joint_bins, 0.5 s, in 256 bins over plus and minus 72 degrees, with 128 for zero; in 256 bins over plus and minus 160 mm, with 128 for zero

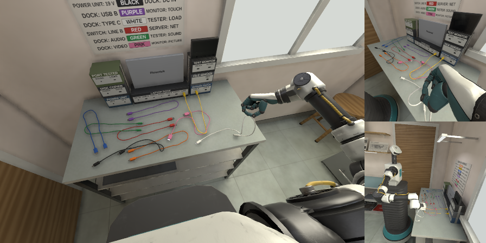R joints 6 68 94 109 -72 -16, 407 -393 990, -24 48 -84, 89 45 0, 0, tips 17 39 107, 20 48 107, 7 44 63, -10 43 56, -22 42 51. Torso joints 396. Base. Head -13 52. Camera 70 -23 1490, 58 -13 -80, -22 -98 0

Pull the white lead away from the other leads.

129 127 127 127 127 128 1 128 128 128 128 128 128 128 128 128 128 128 128 128 128 128 128 128 128 128 128 128
